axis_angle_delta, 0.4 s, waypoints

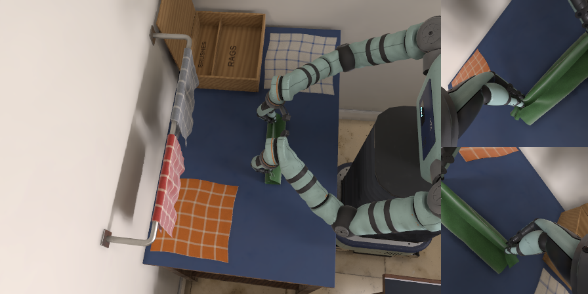R 520 -100 63, -36 0 -93, 93 1 -36, 0, tips 14 33 106, 19 43 106, 5 40 107. L 522 81 63, -36 0 -93, -93 1 36, 0, tips 13 -33 106, 22 -40 105, 3 -40 105. Base. Camera 506 538 1364, 13 -37 -92, -99 -12 -9

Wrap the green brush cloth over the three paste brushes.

right position: 1.4 0.0 -1.4; rotation: -0.01 1.00 0.01 3.2; thumb: 0.0 1.9 -0.7; index: -0.2 -1.1 -0.4; middle: -0.1 -0.7 -0.3
left position: 1.4 0.0 -1.4; rotation: -0.01 1.00 0.01 3.2; thumb: 0.2 -2.3 -0.7; index: -0.5 0.9 -0.4; middle: 0.1 0.5 -0.3
base: 0.0 0.0 0.0
